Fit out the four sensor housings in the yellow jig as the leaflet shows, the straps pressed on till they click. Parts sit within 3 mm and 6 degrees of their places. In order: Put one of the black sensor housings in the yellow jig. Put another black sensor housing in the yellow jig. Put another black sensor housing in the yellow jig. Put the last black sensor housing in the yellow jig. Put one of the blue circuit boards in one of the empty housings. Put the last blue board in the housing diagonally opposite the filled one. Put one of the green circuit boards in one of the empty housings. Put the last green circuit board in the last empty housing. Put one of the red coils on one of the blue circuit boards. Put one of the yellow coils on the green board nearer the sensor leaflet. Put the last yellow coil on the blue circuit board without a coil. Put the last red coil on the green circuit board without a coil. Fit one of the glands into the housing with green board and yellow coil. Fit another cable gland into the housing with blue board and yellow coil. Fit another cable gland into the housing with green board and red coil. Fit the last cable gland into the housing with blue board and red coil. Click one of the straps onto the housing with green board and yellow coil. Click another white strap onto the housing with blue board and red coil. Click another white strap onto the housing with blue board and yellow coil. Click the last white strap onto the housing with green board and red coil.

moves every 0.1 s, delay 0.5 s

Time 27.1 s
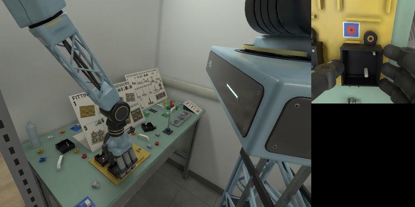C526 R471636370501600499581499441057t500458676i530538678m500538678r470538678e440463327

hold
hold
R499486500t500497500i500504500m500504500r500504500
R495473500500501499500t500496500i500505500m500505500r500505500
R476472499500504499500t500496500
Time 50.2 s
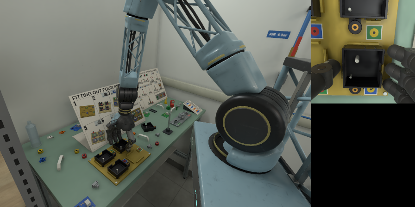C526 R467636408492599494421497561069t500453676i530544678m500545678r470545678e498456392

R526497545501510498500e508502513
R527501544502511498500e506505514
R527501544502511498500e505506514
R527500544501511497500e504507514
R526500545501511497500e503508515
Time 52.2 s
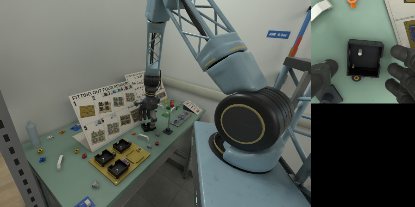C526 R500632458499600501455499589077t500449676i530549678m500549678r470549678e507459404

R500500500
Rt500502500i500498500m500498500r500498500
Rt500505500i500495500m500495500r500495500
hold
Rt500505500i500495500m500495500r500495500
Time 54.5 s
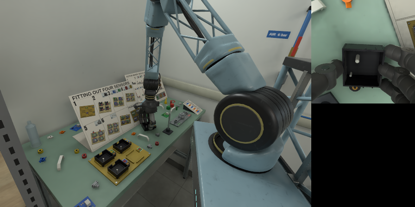C526 R500634458499600501457499590052t500459675i530539678m500534678r470539678e506462407

R492500448499488500500
R492500448499488500500
R492500449499489500500
R492500448500489500500
R492500448500489500500
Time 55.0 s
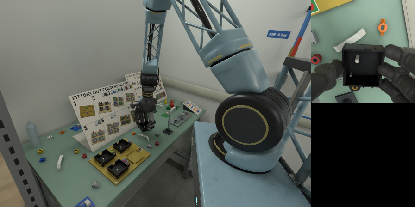C526 R495624438499600502444498583052t500459675i530539678m500534678r470539678e508450393

R493503449499489500500
R493509454499489499500
R495517468499493500500
R497521483499497500500
R500514495499499500500
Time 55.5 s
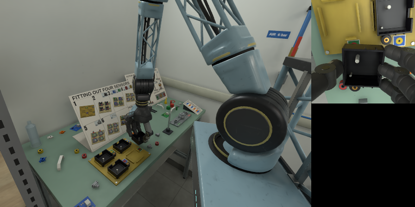C526 R491625413499600501429498571052t500459675i530538678m500534678r470538678e506444382

R500505500
hold
hold
hold
hold
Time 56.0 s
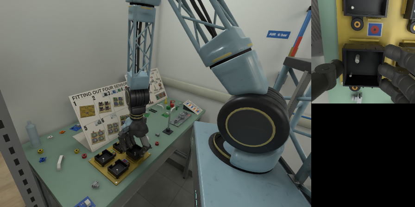C526 R487632393499600501420499559052t500459675i530538678m500534678r470538678e499447379

R500500500500500501500
R499502501499500501500
R499505501499500501500
R500507501
R500508500
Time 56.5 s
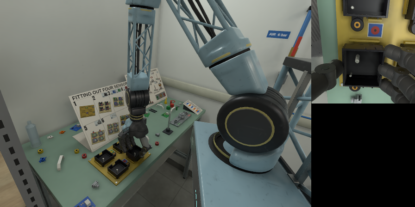C526 R487632393499600500420499559052t500459675i530538678m500534678r470538678e499448381

R500507500
hold
R500501500
hold
hold
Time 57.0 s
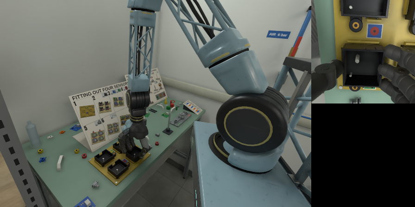C526 R487634394498600500419499559052t500459675i530538678m500534678r470538678e500450385

Rt500510498i500494499m500496499r500494499
Rt500501500i500499500m500499500r500499500
Rt500499500i500501500m500501500r500501500
hold
Rt500499500i500501500m500501500r500501500
Ri500501500m500501500r500501500
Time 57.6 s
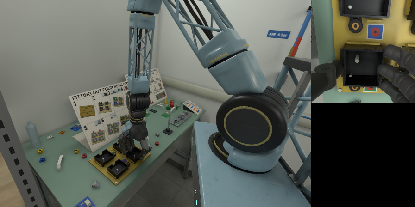C526 R487636394498600500419498559052t500458675i530539678m500534678r470539678e499452387

Rt500496500i500505500m500505500r500505500
Rt500495500m500510500
Ri500503500m500510500r500503500
Rt500499500m500505500
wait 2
R500492500
R500484500
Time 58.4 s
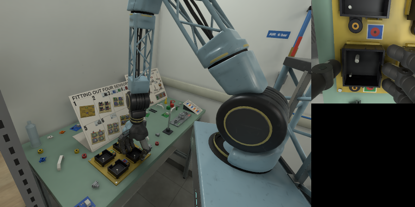C526 R487636394498600500420498559065t500453676i530544678m500542678r470544678e499452387

R500481499
R500484499
R500491501
hold
hold
hold
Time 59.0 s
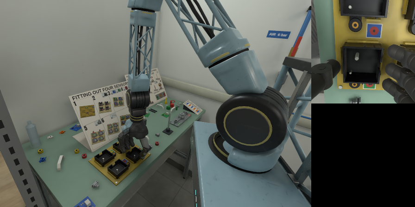C526 R487633394498600500420498559069t500452676i530544678m500545678r470544678e501449384

Rt500498501i500505501m500502501r500505501
R500499500t500487504i500519502m500513503r500521502
Rt500471504i500554495m500529503r500546499
Rt500461500i500563486m500538500r500564486
Rt500470498i500549484m500532497r500551482
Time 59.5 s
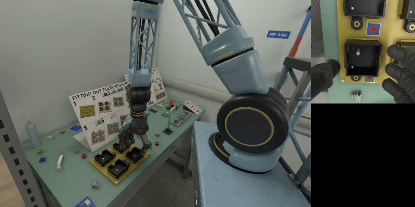C526 R487628394498600500420498559069t500452676i530544678m500545678r470544678e503445380

Rt500484497i500526486r500533481
Rt500491497i500514490r500515489
Rt500494498i500510492r500510492
Ri500507494
R499493499500498500500t500502499m500497500r500502498
